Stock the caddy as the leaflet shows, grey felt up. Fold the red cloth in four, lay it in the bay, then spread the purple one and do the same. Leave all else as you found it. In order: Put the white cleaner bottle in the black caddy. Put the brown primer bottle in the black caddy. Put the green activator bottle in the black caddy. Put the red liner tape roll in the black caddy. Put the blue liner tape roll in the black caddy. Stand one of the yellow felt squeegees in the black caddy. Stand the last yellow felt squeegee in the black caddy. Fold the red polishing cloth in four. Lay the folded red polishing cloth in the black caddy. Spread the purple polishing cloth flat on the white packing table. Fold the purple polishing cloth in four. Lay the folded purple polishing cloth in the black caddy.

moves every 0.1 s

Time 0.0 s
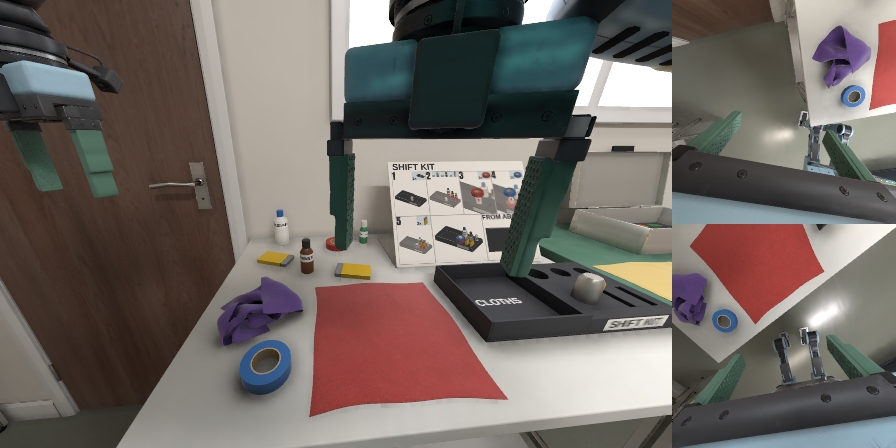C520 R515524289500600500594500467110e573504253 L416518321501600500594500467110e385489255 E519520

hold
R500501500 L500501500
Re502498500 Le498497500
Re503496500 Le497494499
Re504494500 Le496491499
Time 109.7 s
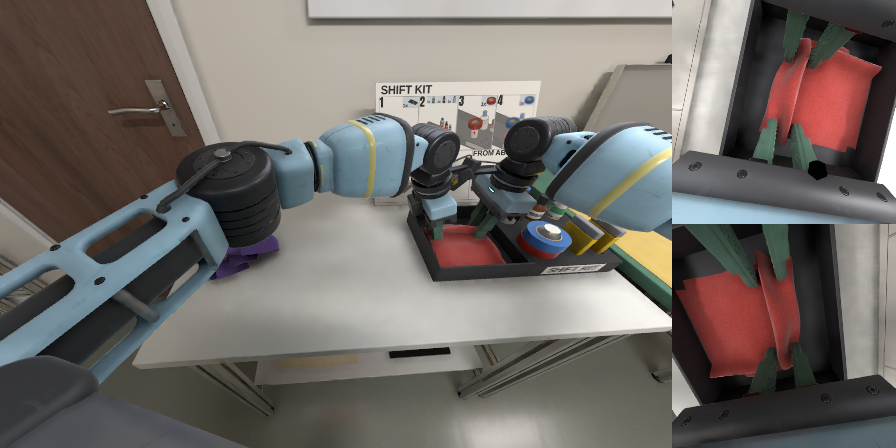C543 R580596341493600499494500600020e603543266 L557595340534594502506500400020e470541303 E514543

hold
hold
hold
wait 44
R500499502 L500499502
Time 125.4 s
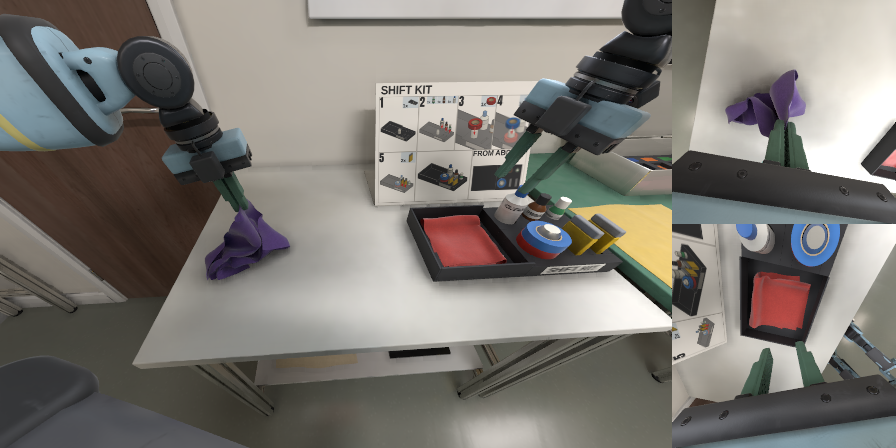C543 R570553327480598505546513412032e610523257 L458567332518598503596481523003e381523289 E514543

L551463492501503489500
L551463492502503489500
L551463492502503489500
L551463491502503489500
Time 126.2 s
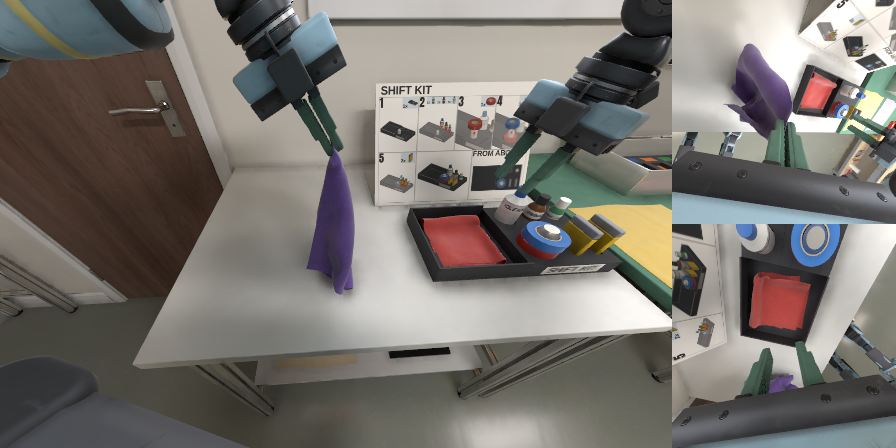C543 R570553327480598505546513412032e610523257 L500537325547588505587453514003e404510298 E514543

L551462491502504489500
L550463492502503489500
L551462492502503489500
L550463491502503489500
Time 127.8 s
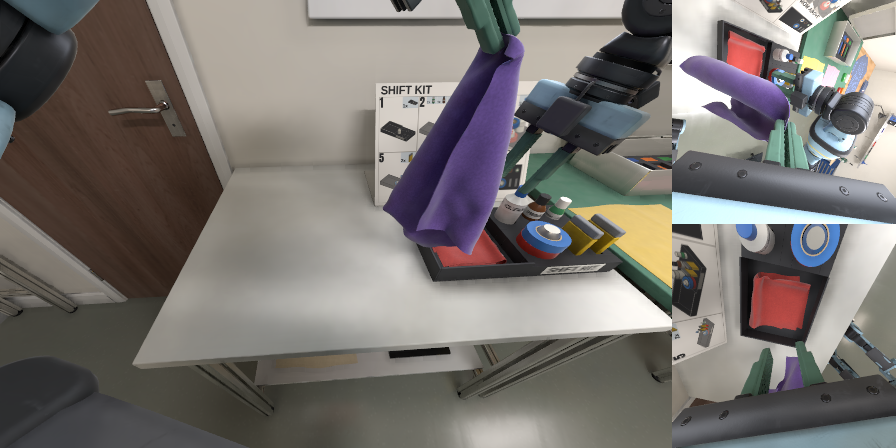C543 R571553327480598505546513412032e610523257 L539507318571571504571429504003e433503300 E514543

hold
hold
hold
hold
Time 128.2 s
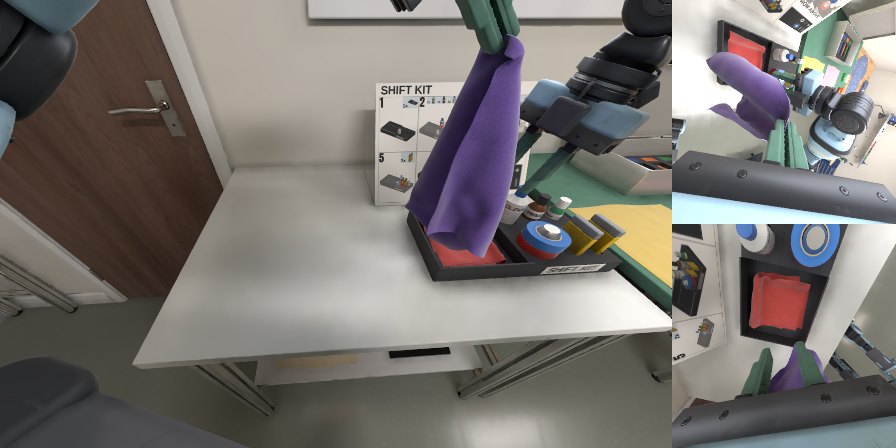C543 R571553327480598505546513412032e610523257 L539507318570571504571429504003e433503300 E514543

hold
hold
hold
hold
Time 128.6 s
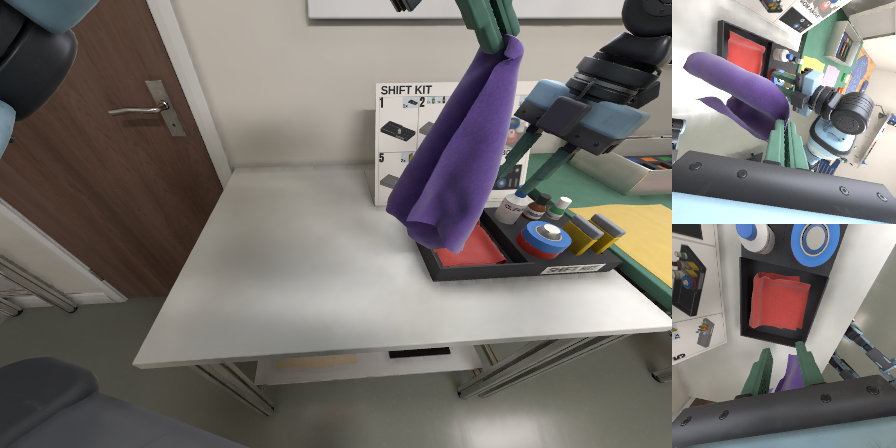C543 R571553327480598505546513412032e610523257 L539507318570571504571429504003e433503300 E514543

hold
hold
hold
hold
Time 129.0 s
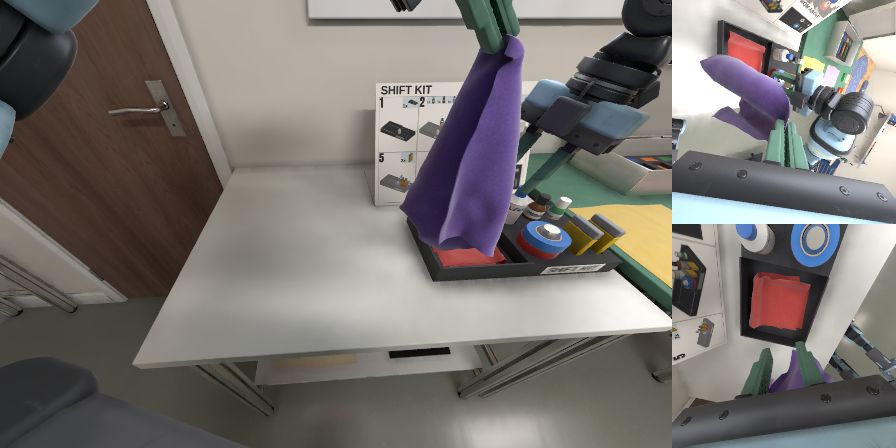C543 R571553327480598505546513412032e610523257 L539507318570571504571429504003e433503300 E514543

hold
hold
hold
hold
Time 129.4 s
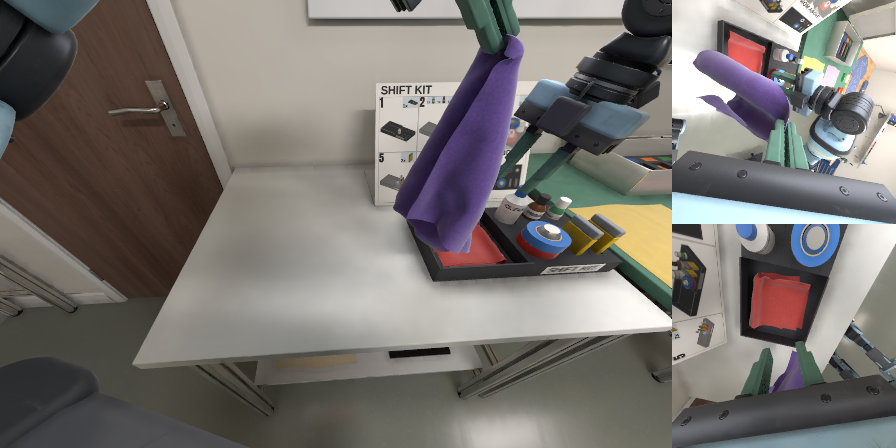C543 R571553327480598505546513412032e610523257 L539507318570571504571429504003e433503300 E514543

hold
hold
hold
hold
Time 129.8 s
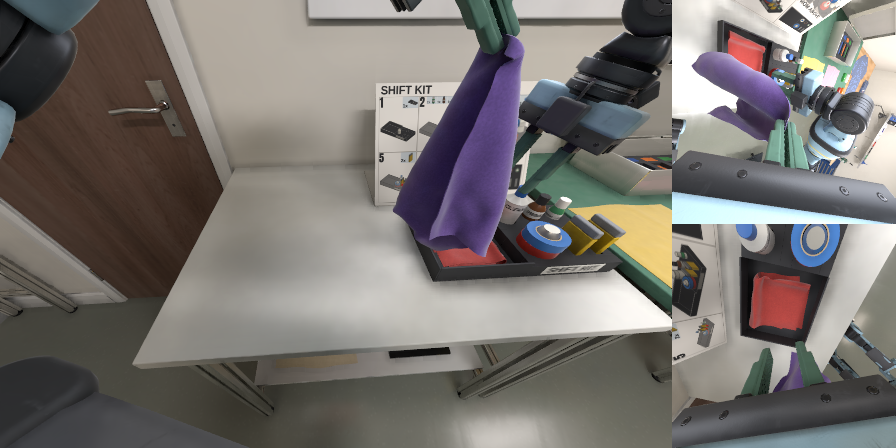C543 R571553327480598505546513412032e610523257 L539507318570571504571429504003e433503300 E514543

hold
hold
hold
hold
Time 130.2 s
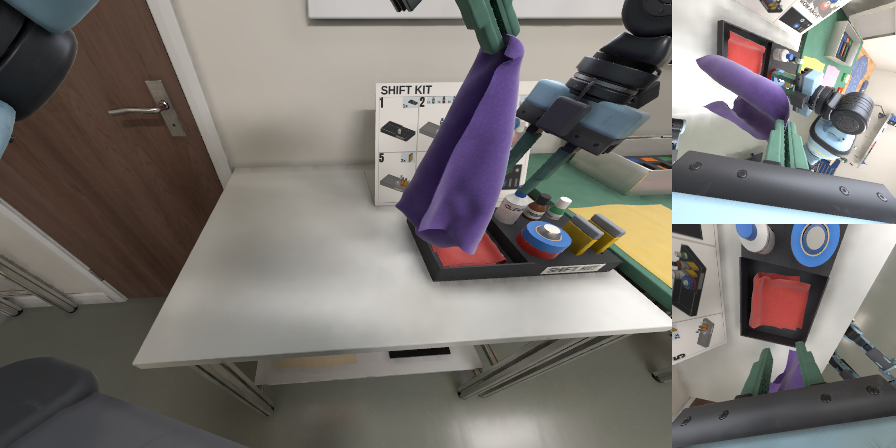C543 R571553327480598505546513412032e610523257 L539507318570571504571429504003e433503300 E514543

hold
hold
hold
hold
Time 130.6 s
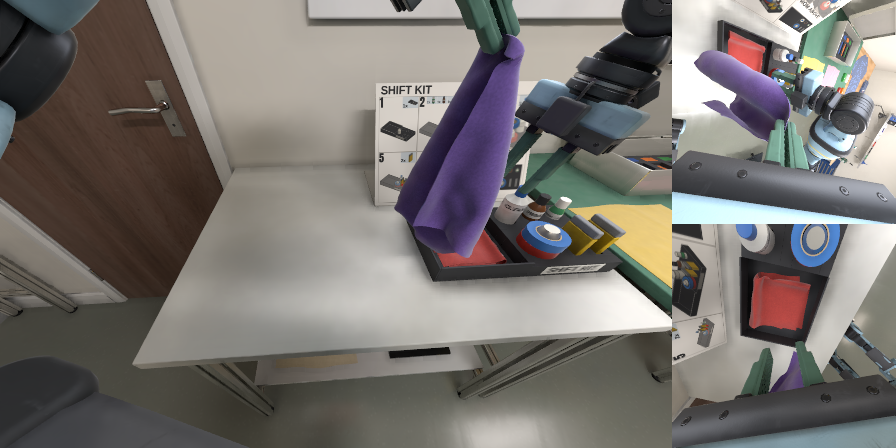C543 R571553327480598505546513412032e610523257 L539507318570571504571429504003e433503300 E514543

hold
hold
hold
hold
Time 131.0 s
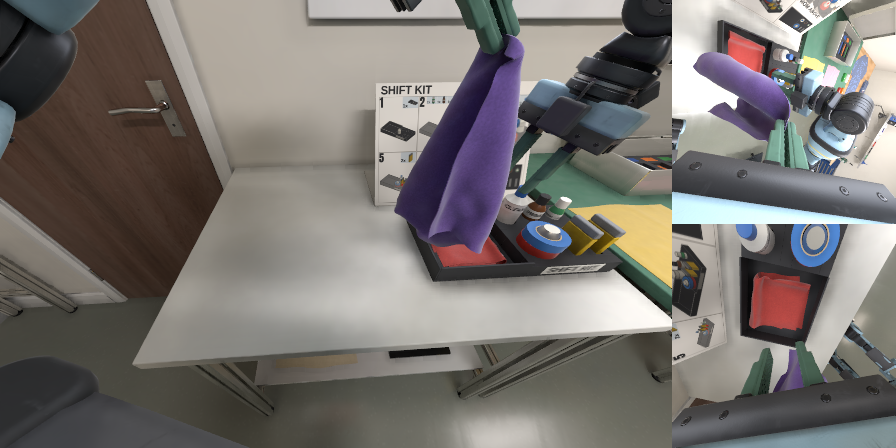C543 R571553327480598505546513412032e610523257 L539507318570571504571429504003e433503300 E514543

hold
hold
hold
hold
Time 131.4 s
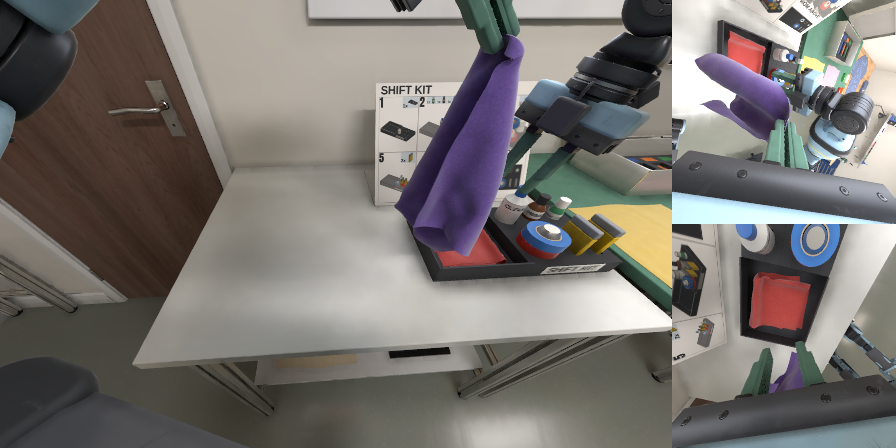C543 R571553327480598505546513412032e610523257 L539507318570571504571429504003e433503300 E514543

hold
hold
hold
hold
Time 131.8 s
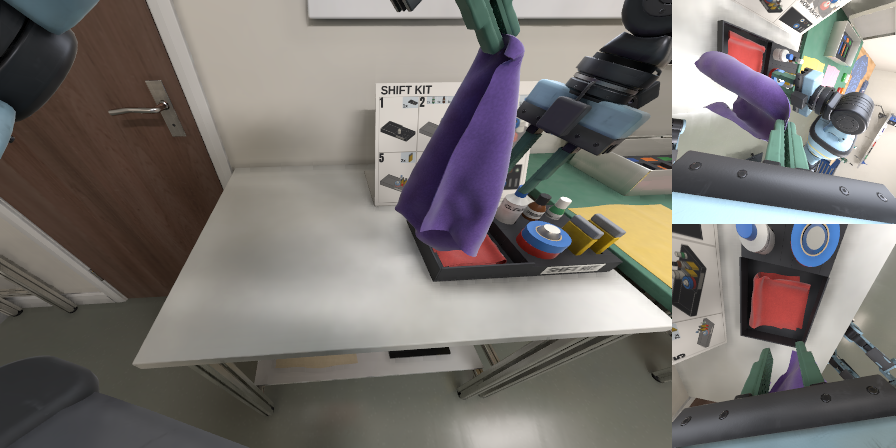C543 R571553327480598505546513412032e610523257 L539507318570571504571429504003e433503300 E514543

hold
hold
hold
hold
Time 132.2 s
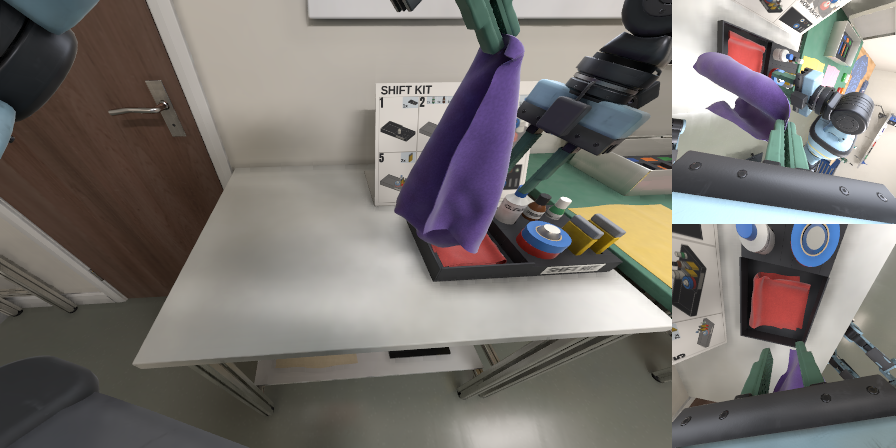C543 R571553327480598505546513412032e610523257 L539507318570571504571429504003e433503300 E514543

hold
hold
hold
hold
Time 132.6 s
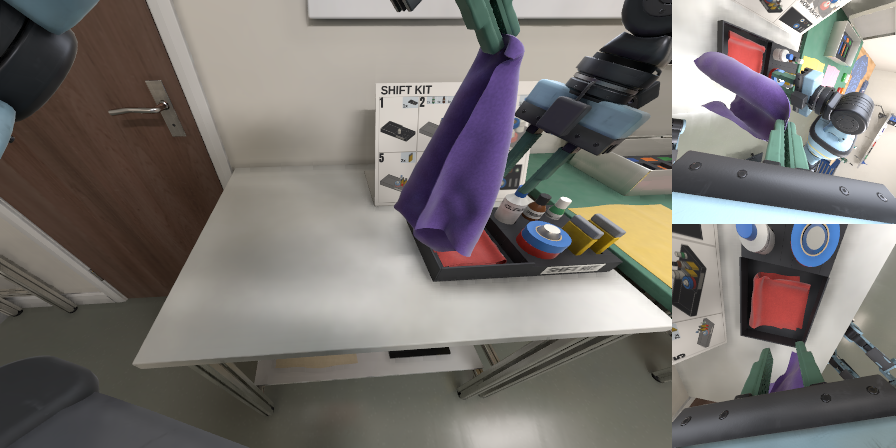C543 R571553327480598505546513412032e610523257 L539507318570571504571429504003e433503300 E514543

hold
hold
hold
hold
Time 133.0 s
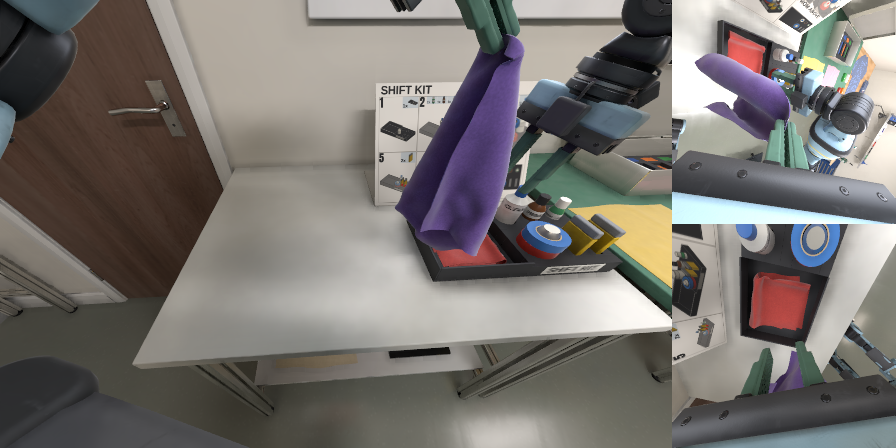C543 R571553327480598505546513412032e610523257 L539507318570571504571429504003e433503300 E514543

hold
hold
hold
hold
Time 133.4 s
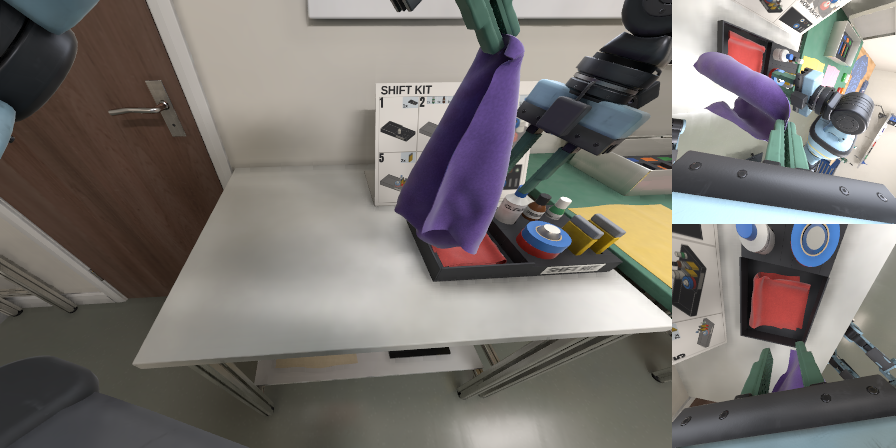C543 R571553327480598505546513412032e610523257 L539507318570571504571429504003e433503300 E514543

hold
hold
hold
hold
